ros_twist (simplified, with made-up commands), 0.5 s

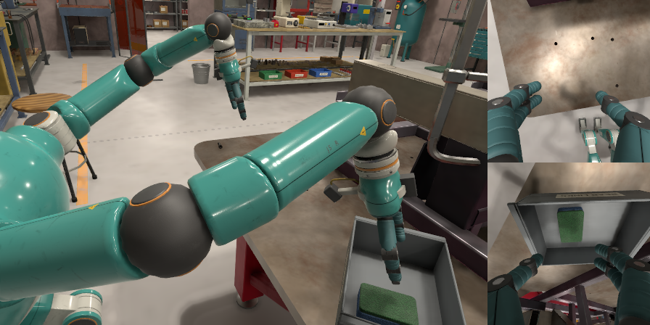R 726 -333 912, 31 -21 -93, 58 81 1, 78, tips 0 -48 145, 12 47 147, -12 47 146. L 634 264 956, 29 -3 -96, -10 -99 0, 83, tips 0 50 146, 12 -49 147, -12 -50 147. Camera 371 -652 1268, 26 85 -46, 96 -27 5

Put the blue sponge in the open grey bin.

right_twist: {linear: {x: -0.021, y: 0.004, z: 0.025}, angular: {x: 0.00, y: 0.00, z: 0.00}}
right_gripper: {position: 0.078}
right_thumb: {thumb_x: 0.000, thumb_y: 0.000, thumb_z: 0.000}
right_index: {index_x: 0.000, index_y: 0.000, index_z: 0.000}
right_middle: {middle_x: 0.000, middle_y: 0.000, middle_z: 0.000}
left_twist: {linear: {x: 0.000, y: 0.000, z: 0.000}, angular: {x: 0.00, y: 0.00, z: 0.00}}
left_gripper: {position: 0.082}
left_thumb: {thumb_x: 0.000, thumb_y: 0.000, thumb_z: 0.000}
left_index: {index_x: 0.000, index_y: 0.000, index_z: 0.000}
left_middle: {middle_x: 0.000, middle_y: 0.000, middle_z: 0.000}
